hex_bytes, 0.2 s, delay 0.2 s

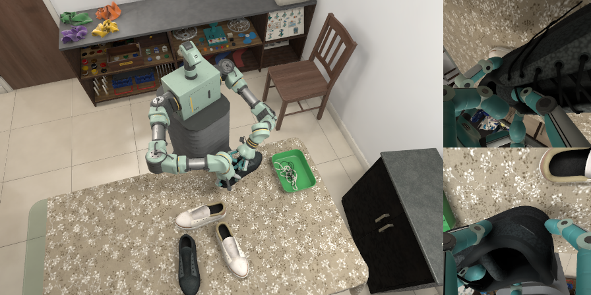R 11 1320 626, 12 98 16, -95 7 29, 88, tips 0 -46 146, 42 25 147, -53 29 146. L 53 1291 672, -48 79 -38, 60 62 51, 9, tips 0 0 146, 16 -10 109, -17 -9 108. Base. Camera 1564, -1 85 52, 100 1 0

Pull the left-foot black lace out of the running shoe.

8008008008008008007C88008008008008008008008008008007D87FA9DE8087F2EE2800800800800800800800800800800800800
